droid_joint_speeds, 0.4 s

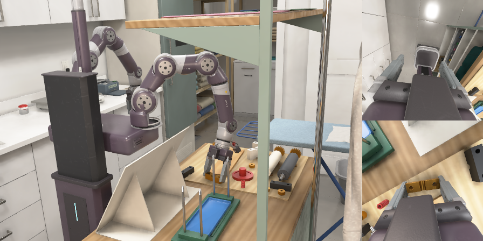R joints 59 35 42 92 -30 33 168, 149 -451 32, -40 12 -91, 30 95 -1, 80. L joints -8 27 13 104 0 35 8, 444 133 178, 0 0 -100, 0 -100 0, 94. Torso joints 760. Base. Camera -1117 -1024 693, 83 47 -28, 48 -88 -5

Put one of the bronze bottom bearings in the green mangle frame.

[0.16, -0.48, -0.19, 0.33, 0.06, 0.32, -0.44, 0.26, 0.00, 0.00, 0.00, 0.00, 0.00, 0.00, 0.00, 0.00, 0.000, 0.000, 0.000, 0.000]
